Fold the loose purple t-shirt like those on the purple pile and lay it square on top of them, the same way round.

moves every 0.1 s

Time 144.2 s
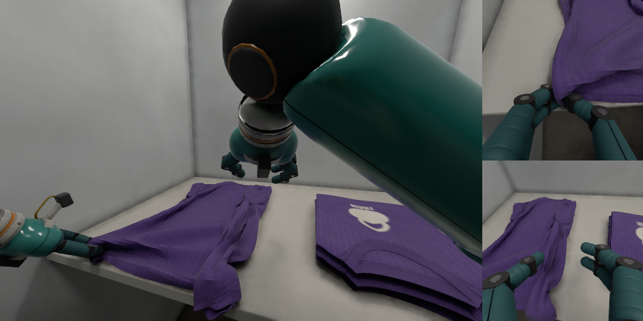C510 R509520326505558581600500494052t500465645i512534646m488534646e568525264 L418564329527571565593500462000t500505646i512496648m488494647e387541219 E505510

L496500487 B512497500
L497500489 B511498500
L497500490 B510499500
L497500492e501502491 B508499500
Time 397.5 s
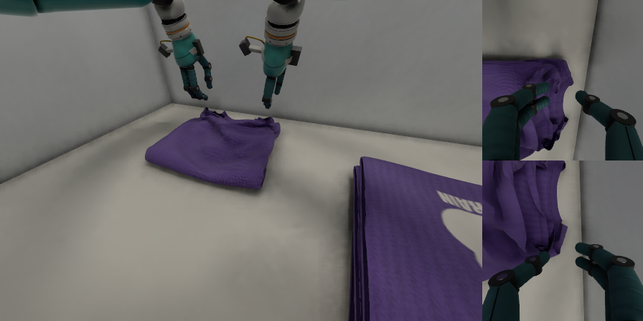C538 R524532365507587548534453581036t500473645i512526647m488526647e566481278 L476531382521591535534460585036t500527646i512474647m488474647e427484297 E510538

L500499500
hold
hold
R499500500500502501500t500499500i500501500m500501500 L499500500500502501500t500501500i500499500m500499500
R500500499500504502500t500498500i500502500m500502500 L499500500500504502500t500502500i500498500m500498500
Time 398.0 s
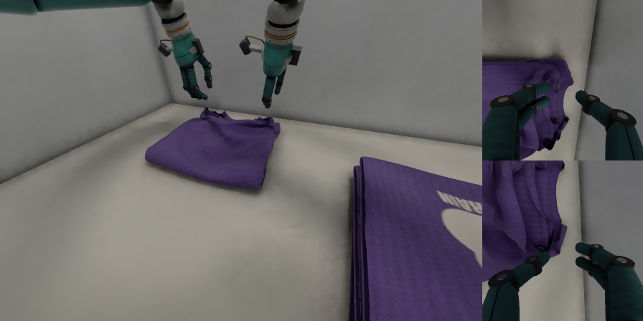C538 R524532365507587548536453581037t500472645i512526647m488527647e566481278 L476530382520591535536460584037t500528646i512474647m488473647e427484297 E510538

R501500499499507503500 L499500499501507503500
R502500499499509505500t500497500i500503500m500503500 L499501499502510503500t500503500i500497500m500497500
R501500498499511506500 L498501499502512504500
R501501497499513506500t500497500i500503500m500503500 L497500499502514505500t500503500i500497500m500497500
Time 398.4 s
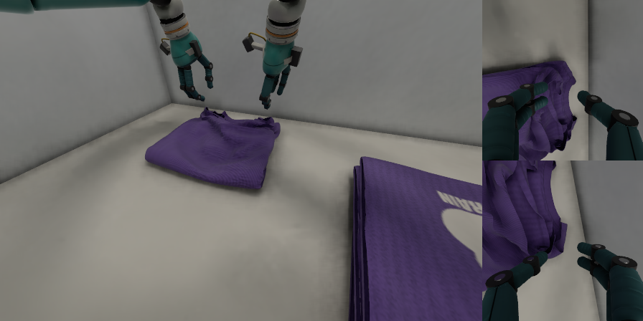C538 R525532364507589546551457575043t500469645i512529647m488529647e566482278 L475531382520592534551460576043t500531646i512471647m488471647e426484297 E510538

R501500498499513506500e500499501 L498499499503514505500
R501500498500513506500t500497500i500503500m500503500 L498500499503514505500t500503500i500497500m500497500
R502500498500513507500 L498501499502515505500
R502499498499513507500t500497500i500503500m500503500 L498499499503515504500t500503500i500497500m500497500
